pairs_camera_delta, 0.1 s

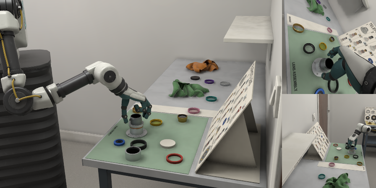R -20 90 1305, 8 95 31, 89 -21 42, 67, tips 15 6 124, 24 88 126, 6 88 125, -10 41 64, -22 39 59. Base. Camera 604, -3 -94 -34

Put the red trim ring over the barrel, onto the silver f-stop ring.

position x=+9 y=-17 z=-24 rotation rx=-0.4 ry=+2.0 rz=-1.1 grip=+1 thumb thumb_x=+0 thumb_y=+0 thumb_z=+0 index index_x=+0 index_y=+0 index_z=+0 middle middle_x=+0 middle_y=+1 middle_z=+0 ring ring_x=+0 ring_y=+0 ring_z=+1 little little_x=+1 little_y=+0 little_z=+0 | base forward=+0 left=+0 turn_left=+0.0
